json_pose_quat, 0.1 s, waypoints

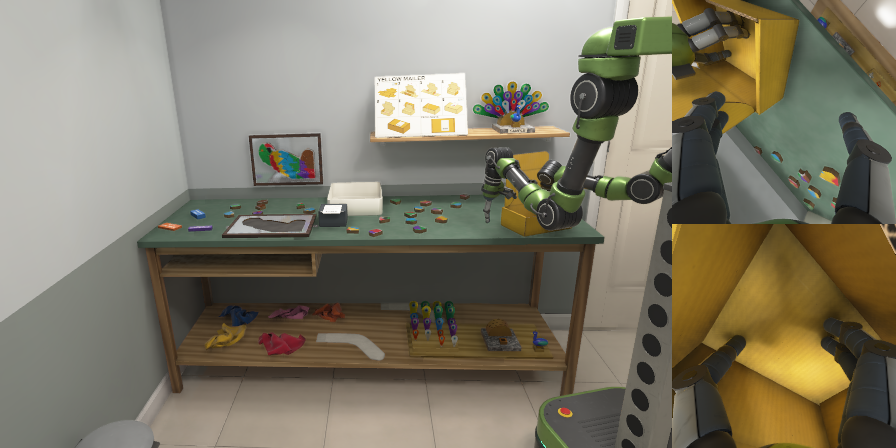R 612 -26 19, 0 3 -100, -79 61 2, 85, tips 0 -52 145, 12 51 147, -12 49 147. L 578 202 115, 36 -51 -78, -16 79 -59, 126, tips 0 72 146, 12 -71 147, -12 -71 147. Base. Camera -1051 1170 703, 93 -17 -33, -20 -98 -4
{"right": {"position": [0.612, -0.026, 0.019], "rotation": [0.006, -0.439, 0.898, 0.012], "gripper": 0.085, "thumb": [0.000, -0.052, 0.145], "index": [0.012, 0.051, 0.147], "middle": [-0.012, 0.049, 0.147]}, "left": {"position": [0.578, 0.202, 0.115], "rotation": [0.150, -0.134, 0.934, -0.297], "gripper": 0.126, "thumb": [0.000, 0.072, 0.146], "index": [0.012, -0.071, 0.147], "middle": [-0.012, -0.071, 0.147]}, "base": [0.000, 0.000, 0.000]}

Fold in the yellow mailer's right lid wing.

{"right": {"position": [0.612, -0.028, 0.055], "rotation": [0.000, -0.440, 0.898, 0.019], "gripper": 0.087, "thumb": [0.000, -0.052, 0.146], "middle": [-0.012, 0.052, 0.147]}, "left": {"position": [0.567, 0.178, 0.140], "rotation": [0.126, -0.074, 0.963, -0.227], "gripper": 0.099, "thumb": [0.000, 0.056, 0.145], "index": [0.012, -0.056, 0.146], "middle": [-0.012, -0.056, 0.146]}, "base": [0.000, 0.000, -0.001]}
